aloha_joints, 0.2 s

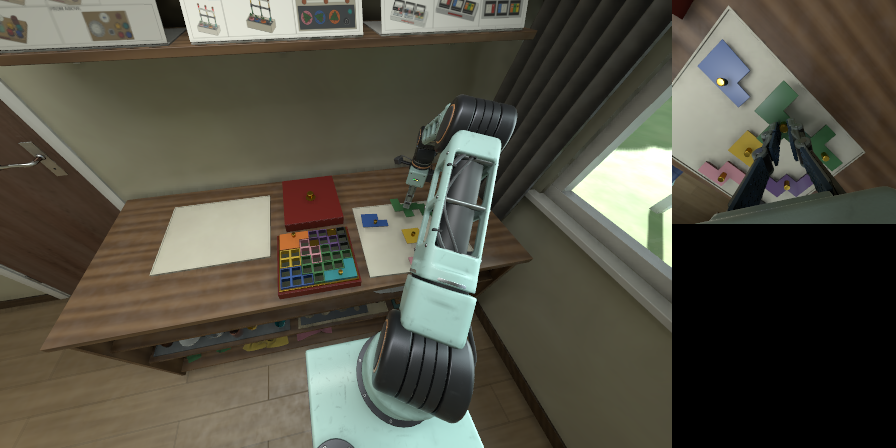R joints 31 56 7 70 -7 53 -80, 587 -283 94, 2 -1 -100, 84 -53 2, 14. Torso joints 382. Base. Camera -4 121 734, 63 -11 -77, -18 -98 0
[0.544, 0.974, 0.129, 1.229, -0.130, 0.927, -1.401, 0.10, 0.382, 0.000, 0.000, 0.000]

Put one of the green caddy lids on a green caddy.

[0.527, 0.869, 0.135, 1.324, -0.126, 0.943, -1.377, 0.00, 0.382, 0.000, 0.000, 0.000]
